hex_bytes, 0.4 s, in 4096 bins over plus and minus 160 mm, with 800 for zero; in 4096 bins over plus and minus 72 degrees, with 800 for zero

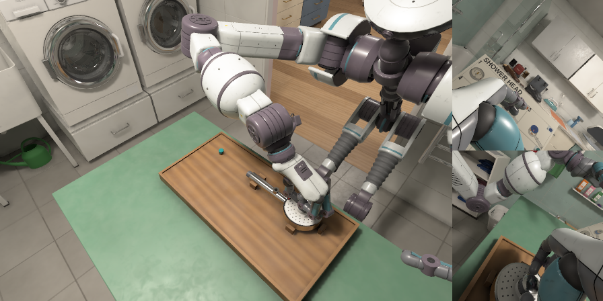R 176 623 389, 3 100 -4, 63 -5 -77, 18, tips 24 31 133, 26 85 135, 9 54 92. L 250 425 103, -94 19 27, 28 7 96, 119, tips 21 13 152, 30 -130 154, 6 -130 154. Camera 701, -3 71 70, 100 5 0

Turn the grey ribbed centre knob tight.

80881C7FA806830404D9E8008008008008008008008008008008007FF800800800000800800800800800800800800800
